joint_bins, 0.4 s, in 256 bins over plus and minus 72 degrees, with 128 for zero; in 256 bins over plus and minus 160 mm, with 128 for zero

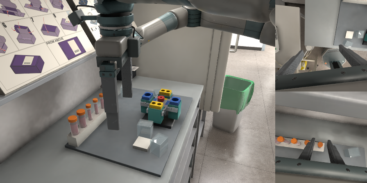R joints 99 35 -110 84 -113 63 -108, 828 -272 1060, 53 -13 -84, -24 -97 0, 44. L joints 122 33 -112 90 -64 87 -129, 635 204 1231, 0 0 -100, 0 -100 0, 128. Torso joints 787. Base. Camera 523 620 1484, 15 -88 -45, -99 -16 -2

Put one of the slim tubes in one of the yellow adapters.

125 127 127 127 125 126 131 88 128 128 128 128 128 128 128 255 128 128 128 128
